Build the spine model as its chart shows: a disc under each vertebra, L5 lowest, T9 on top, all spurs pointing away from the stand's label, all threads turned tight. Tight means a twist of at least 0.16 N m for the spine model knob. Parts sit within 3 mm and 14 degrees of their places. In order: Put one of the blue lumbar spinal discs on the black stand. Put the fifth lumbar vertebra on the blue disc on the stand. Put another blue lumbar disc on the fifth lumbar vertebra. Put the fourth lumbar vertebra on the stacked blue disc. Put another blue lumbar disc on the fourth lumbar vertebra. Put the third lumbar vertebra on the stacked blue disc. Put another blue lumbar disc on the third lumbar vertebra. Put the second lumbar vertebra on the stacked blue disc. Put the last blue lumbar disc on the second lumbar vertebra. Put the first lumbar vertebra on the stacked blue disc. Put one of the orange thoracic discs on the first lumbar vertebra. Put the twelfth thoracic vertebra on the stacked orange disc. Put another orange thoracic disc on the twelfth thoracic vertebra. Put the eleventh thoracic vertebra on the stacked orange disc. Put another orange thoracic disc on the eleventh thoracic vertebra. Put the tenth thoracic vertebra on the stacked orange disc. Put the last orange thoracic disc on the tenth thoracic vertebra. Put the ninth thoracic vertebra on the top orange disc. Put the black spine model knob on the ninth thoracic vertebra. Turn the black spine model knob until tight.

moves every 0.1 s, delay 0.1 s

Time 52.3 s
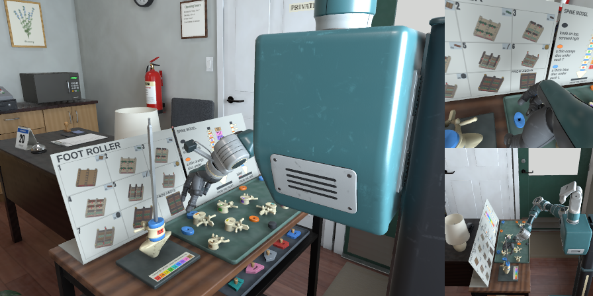C517 R471604458458590488474500596037t515511624i515582625m506544574r490541565l478539559e569536473

R510525519500535500500e477523492
R510524518500535499500e477521492
R511521518501534499500e479520491
R515509517501532499500e486515493
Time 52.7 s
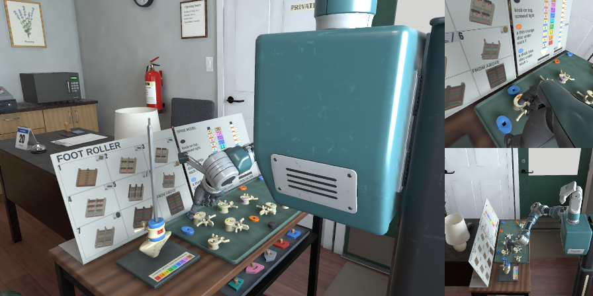C517 R475614467457590509522501598037t515511624i515582625m506544574r490541566l478539559e561545471

R517498516500528500500e493507497
R513493514500521500500
R506494511500514500500
R501497506500507499500
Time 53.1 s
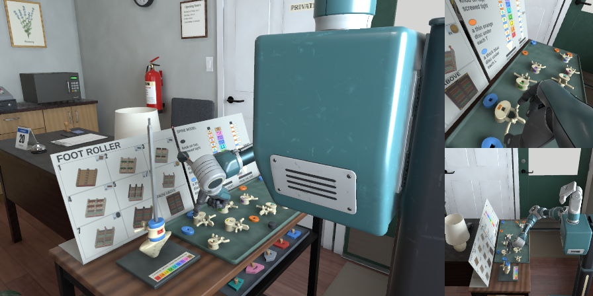C517 R482615475465590526560500580037t515511624i515582625m506544574r490541566l478539559e557549469

hold
hold
hold
R497503503
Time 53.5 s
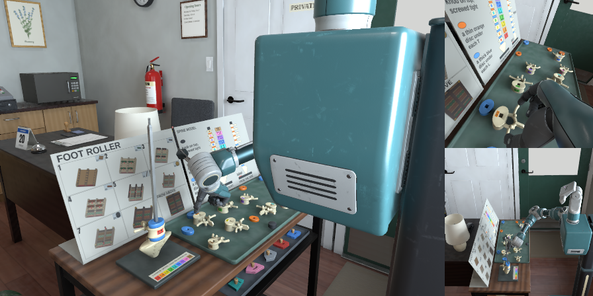C517 R482615477466590527563500578037t515511624i515582625m506544574r490541566l478539559e556549469

R493508507
R488515512
R486518514
R490521511
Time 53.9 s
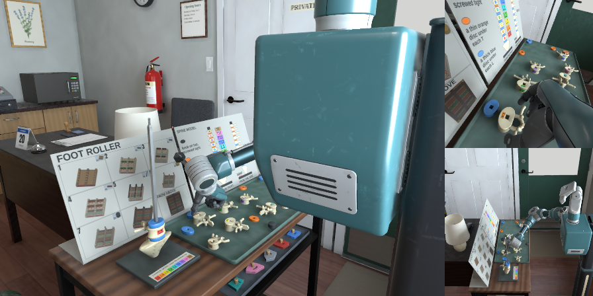C517 R479620481467590527563500578037t515511624i515582625m506544574r490541566l478539559e554551468

R495521505e494506496
R499517501e496504497
R500511499
R501506498
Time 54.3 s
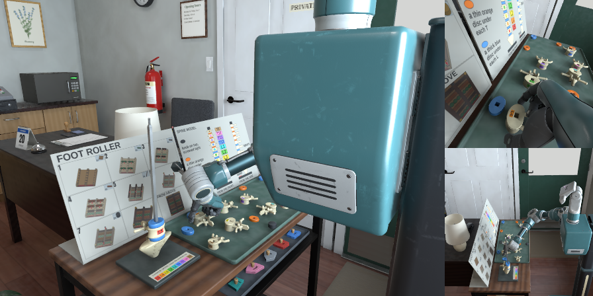C517 R477627483466590527563500578037t515511624i515582625m506544574r490541566l478539559e551553466

hold
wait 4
R500498499
hold
hold
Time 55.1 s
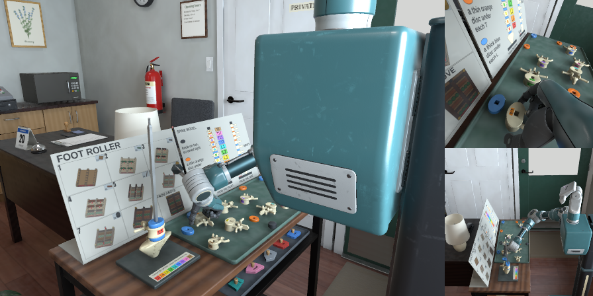C517 R477628483466590527563500578037t515511624i515582625m506544574r490541566l478539559e551554466

hold
Rt500505500i500495500
hold
Ri500495500
Rt500504500i500495500
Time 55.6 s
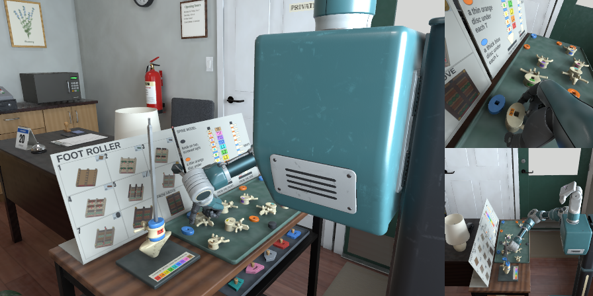C517 R477628483466590527563500578031t515515624i515578625m506544574r490541566l478539559e551554466

R500499499t500504500i500495500
Rt500499500i500499500
Rt500505499i500495499r500500499
Rt501511498i501490498m500500497r500500497l501500498
Rt501515498i501487498
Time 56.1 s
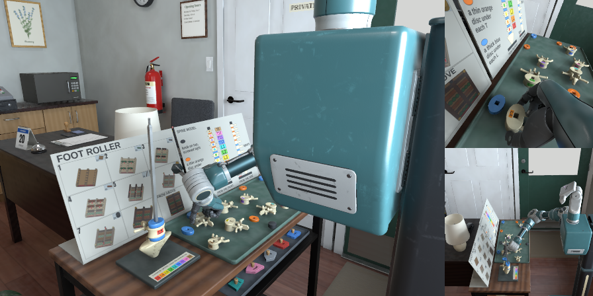C517 R477628483466590527563500578028t515517624i515575625m506544573r490541565l479539559e551554466

Rm500500497r500500497l501500497
R500496499t501515498i501486498m500500497r500500497
R500489499i502485498m500500497r500500497l500500498
R500477499500499501500m500500497r500500497l500500498
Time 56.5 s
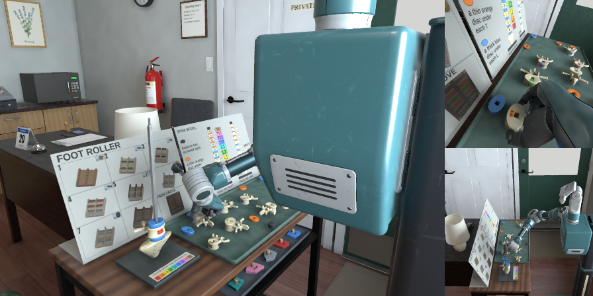C517 R477627483466590527563500578027t515518624i515575625m507544569r490540562l479539556e551554466

R499465498500497500500i502485497m500500497r500500497l500500498
R494456496501489500500e510477512
R485451493501477500500m500500497r500501497l500501498e513470514
R480451491500468500500
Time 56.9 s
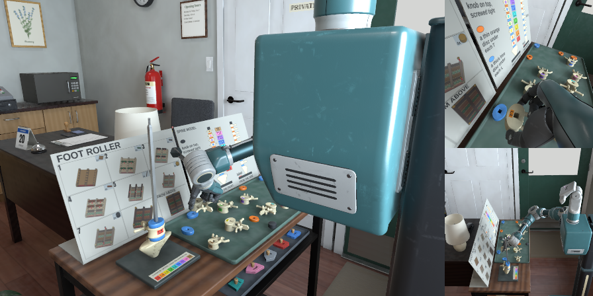C517 R475613483463590524554500584027t515517624i515575625m507544566r490540559l479540554e554548469

R478452490500465500500
R477453489500464500500m500501498r500501498l500501499
R477454489500464501500e520471508
R479455489500463501500e520471506
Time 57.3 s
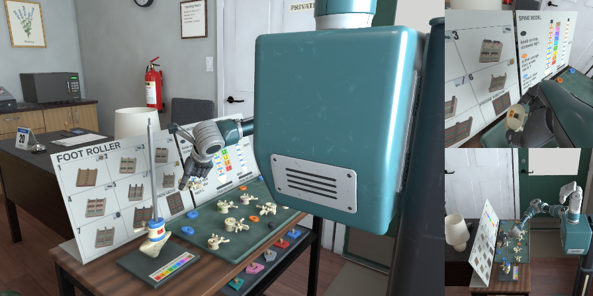C517 R465594479457590503508500600027t515517624i515575625m507544563r490542557l478541552e561536473

R481455488500464501500r499502499l500501499e520472505
R483455487500464500500
R484457487500464500500
R486458487500463500500
